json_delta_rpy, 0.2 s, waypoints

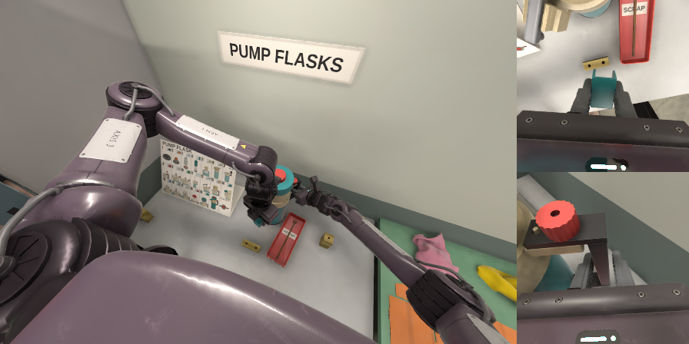R 627 59 153, 50 67 -55, 79 -61 -1, 26. L 370 131 260, 0 -1 -100, -32 -95 1, 28. Camera 127 32 849, 58 26 -77, 40 -92 0

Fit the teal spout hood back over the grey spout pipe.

{"right": {"position": {"x": -0.1, "y": 0.2, "z": -0.8}, "rotation": {"roll": 0.0, "pitch": 0.1, "yaw": 0.0}, "grip": 0.17}, "left": {"position": {"x": 32.3, "y": 23.0, "z": 30.9}, "rotation": {"roll": 0.3, "pitch": -0.1, "yaw": -11.2}, "grip": 0.19}}
